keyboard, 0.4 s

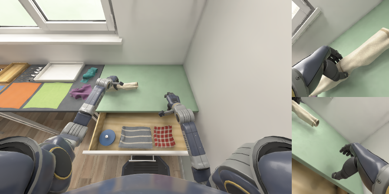R 152 588 367, -3 94 34, -10 -34 94, 80, tips 15 0 124, 21 94 126, 3 95 125, -13 95 122, -27 94 107. L -248 620 569, 0 97 22, 0 22 -97, 40, tips 17 -11 125, 22 -67 127, 4 -65 127, -12 -63 122, -27 -58 109. Base. Head 0 54. Camera 1496, 0 81 58, 100 0 0

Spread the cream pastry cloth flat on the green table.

L> d17 r12 s52 i1 x15 little 0 1 0
